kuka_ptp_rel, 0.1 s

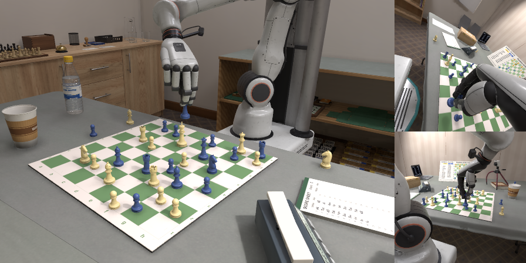R joints 41 -19 127 7 98 -140, 356 -88 116, 1 0 -100, 51 86 1, 1, tips 21 53 176, 34 72 178, 9 77 178, -14 61 79, -31 59 72. Torso joints 268. Base. Camera 1100 576 415, -71 -59 -38, -64 77 2

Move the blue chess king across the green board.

PTP_REL {A1 0.10, A2 0.01, A3 0.12, A4 0.00, A5 0.17, A6 -0.36}
GRIP(0.0)
